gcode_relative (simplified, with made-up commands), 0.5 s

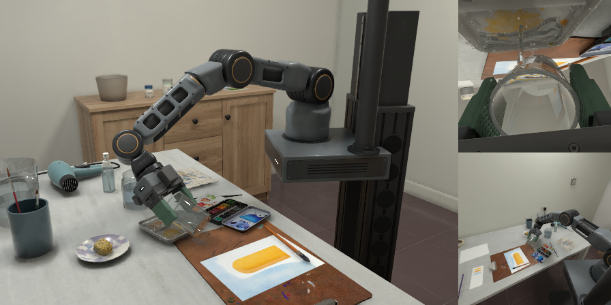R 458 399 65, -60 41 -68, -56 -83 0, 67. Camera 417 1233 469, -8 -95 -31, -100 9 0

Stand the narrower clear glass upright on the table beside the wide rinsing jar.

G91 G1 X0.5 Y-0.4 Z-0.3 A0.4 B0.7 C0.0 S61.8
